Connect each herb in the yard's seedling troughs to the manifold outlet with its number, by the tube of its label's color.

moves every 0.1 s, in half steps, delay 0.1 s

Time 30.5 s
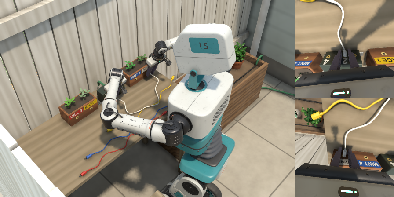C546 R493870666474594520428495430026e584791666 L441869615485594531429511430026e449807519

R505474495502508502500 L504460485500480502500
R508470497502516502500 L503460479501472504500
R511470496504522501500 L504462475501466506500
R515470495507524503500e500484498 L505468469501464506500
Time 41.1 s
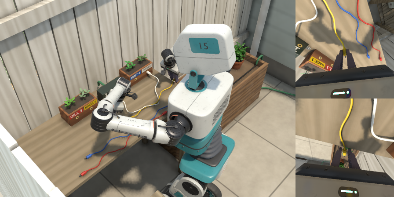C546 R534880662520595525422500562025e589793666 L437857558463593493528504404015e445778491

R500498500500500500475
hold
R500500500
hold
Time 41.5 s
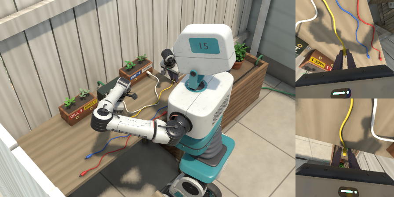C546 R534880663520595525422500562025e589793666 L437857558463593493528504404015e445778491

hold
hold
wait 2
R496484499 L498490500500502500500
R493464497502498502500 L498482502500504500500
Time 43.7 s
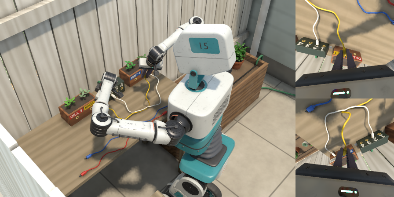C546 R486842629475590534403479485014e558774657 L424845575467592522465511407014e445778485

R408506437499468508500 L481534521501526496500
R410508436501468508500e441504465 L485536519501526496500
R410508434501466508500 L488538514499526496500
R408508437501466508500 L490538510499526496500
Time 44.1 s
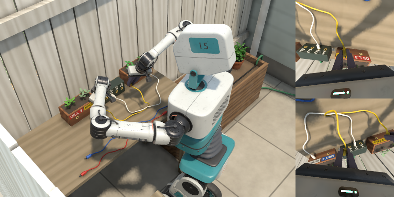C546 R464843613461588526413473459014e544776650 L420853581476593529446513417014e443784486

R409518441501466508500 L492538510499524496500
R412534450501468508500 L491538508497522496500
R426558472501472506500 L493536507497518496500e498516513
R444576495501478506500 L495532507500512498500e498512513
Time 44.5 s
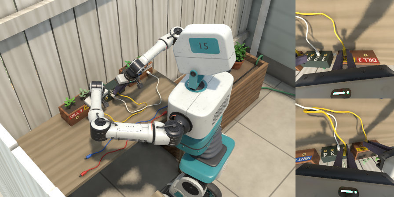C546 R447847602452586518425471441014e532780642 L418860582484594531434513426014e443789487

R465580510501488504500 L495528505500506500500
R482572515 L496526503
R492554514 L498520502
R495538509 L498514502500500500500
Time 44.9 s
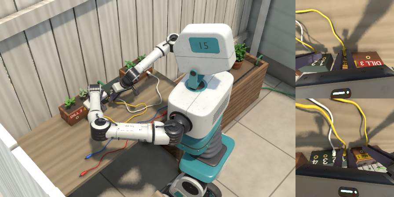C546 R438865603449585513432469433014e529790641 L417867583487594532430514430014e442792489

R497524505 L498508500
R499516504 L498506500
hold
hold
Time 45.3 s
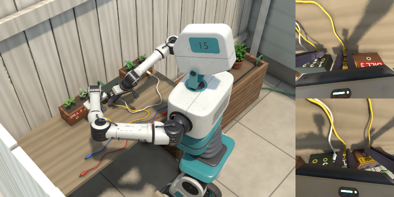C546 R437870604449585513432469433014e528794640 L417869584487594532430514430014e442793490

hold
R500500500 L505502493498500498500
R500500500498498498500 L508504486493502497500
R500500498495498497500 L509508482487502494500
R500500498493498495500 L511510480480502489500
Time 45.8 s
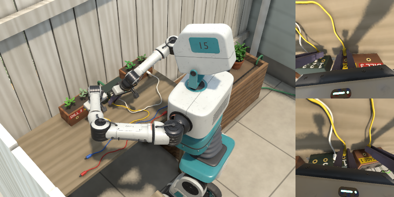C546 R437870604449585512432469433014e528794641 L418870582488595530429513430014e442793490

R502502500495496493500 L513512482478502488500
R500502500495496495500 L511514484478502490500
R500500498495498497500 L508516486478502492500
R500500500495498497500 L504516489482502491500
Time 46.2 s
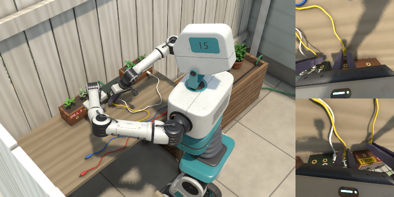C546 R437870603452588507433469433014e529794641 L420872578496599515429508430014e443793497

R500500500495498497500 L503516493486500492500
R502502500497500496500 L502514498489500494500
R502502500497500496500 L500512500
L500512500496502499512
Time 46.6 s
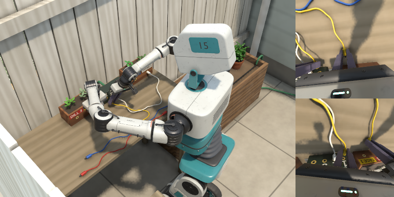C546 R437870603455589504432469433014e529795641 L421875577502600504429504430014e444795504

L500508500
L502504500500500500500
hold
hold
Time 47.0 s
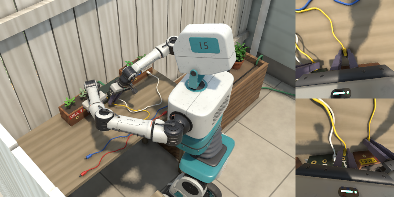C546 R437870603455589503432469433014e529795641 L421877577503600502429503430023e444796506

L500498500503500504500
L500498500508500509500
L500498498511500514500
L500498498515498518500
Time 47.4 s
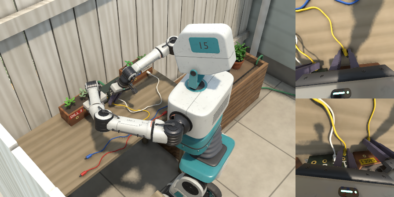C546 R437870603455589503432469433014e529795641 L421877577501600504429503430027e444795503

L502498498518498519500
L502498500516500520500
L502498500513500516500
L502500500512500512500
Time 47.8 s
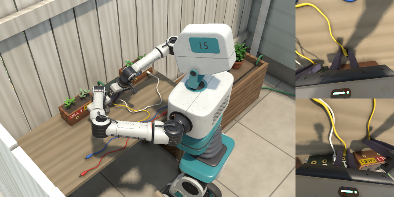C546 R437870603455589503432469433014e529795641 L421877576487598515429501430027e443793493

L502500498510500510500e500490478
L502500500505500507500
L500498500
hold
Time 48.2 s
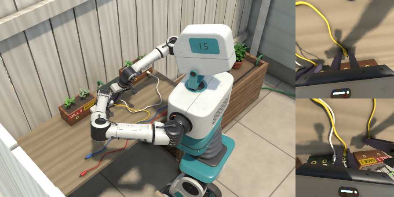C546 R437870603455589504432469433014e529795641 L422877576477595523429500430027e442792489

hold
hold
hold
L500502500500496500500
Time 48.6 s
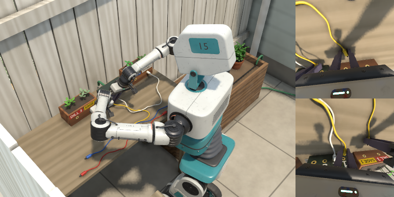C546 R437870603455589503432469433014e529795641 L422876576477595523429500430027e442792489

L498502500500492500500
L498502500500486500500
L498502500500482500500
L498504500500482500500
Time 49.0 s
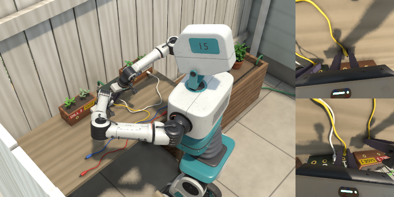C546 R437870603455589503432469433014e529795641 L421877576476595521433500425027e442792490

L498504500502484500500
L498502500502488500500
L498502500500492500500
hold
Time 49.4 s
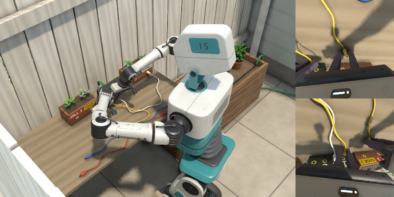C546 R437870603455589503432469433014e529795641 L421877576473594519443501418027e443792491

L500502500500498500500
hold
L500502500500500500474
hold
hold
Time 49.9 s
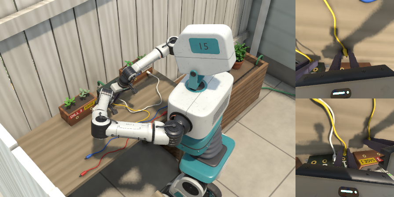C546 R437870603455589503432469433014e529795641 L421877576473594518445500417027e443792492

hold
hold
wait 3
L500490502502502498500
L500478502504506497500
